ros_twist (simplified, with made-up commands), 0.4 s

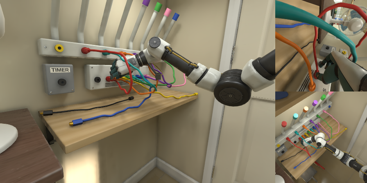R 681 -391 913, 80 -32 -51, 35 94 -5, 9, tips 15 30 125, 15 64 125, 7 44 74, -10 40 66, -21 39 60. Base. Camera 342 155 979, 37 -91 -20, -92 -38 3

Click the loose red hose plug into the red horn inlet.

twist: {linear: {x: -0.001, y: -0.008, z: 0.001}, angular: {x: 0.02, y: 0.04, z: -0.09}}
gripper: {position: 0.012}
thumb: {thumb_x: 0.000, thumb_y: -0.005, thumb_z: 0.000}
index: {index_x: 0.000, index_y: 0.006, index_z: 0.000}
middle: {middle_x: 0.000, middle_y: 0.000, middle_z: 0.000}
ring: {ring_x: 0.000, ring_y: 0.000, ring_z: 0.000}
little: {little_x: 0.000, little_y: 0.000, little_z: 0.000}
cmd_vel: {linear: {x: 0.000, y: 0.000}, angular: {z: 0.000}}
